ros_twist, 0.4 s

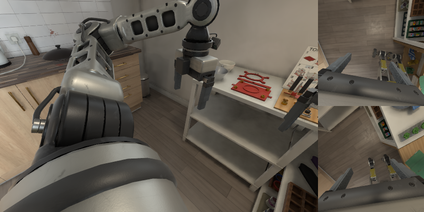R 398 65 287, 0 0 -100, 0 -100 0, 110. L 306 334 270, 0 0 -100, 0 -100 0, 110. Base. Head 63 38. Camera 77 78 484, 35 70 -62, 89 -45 0

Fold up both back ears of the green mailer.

right_twist: {linear: {x: 0.000, y: -0.002, z: 0.001}, angular: {x: 0.00, y: 0.00, z: 0.00}}
right_gripper: {position: 0.110}
left_twist: {linear: {x: 0.001, y: 0.000, z: 0.000}, angular: {x: 0.00, y: 0.00, z: 0.00}}
left_gripper: {position: 0.110}
cmd_vel: {linear: {x: -0.001, y: 0.000}, angular: {z: -0.233}}
head: {pan: 0.00, tilt: 0.00}
